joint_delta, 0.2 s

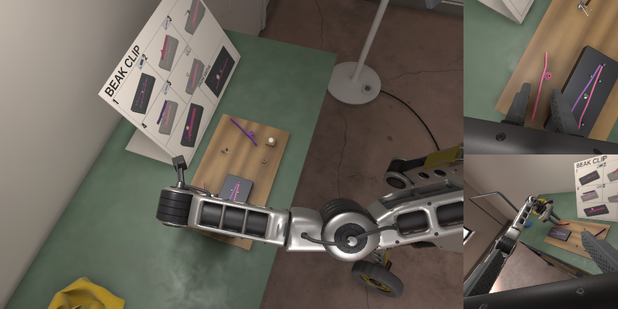R joints 79 14 -35 122 -109 83 51, 362 66 418, 36 85 -39, 79 -50 -35, 110. L joints 68 45 -41 31 -105 90 -83, 559 477 53, 18 -32 -93, -88 -48 0, 30. Torso joints 411. Camera 305 629 797, 31 -36 -88, -83 -55 -6

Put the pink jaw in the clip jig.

L497495499492500493495482
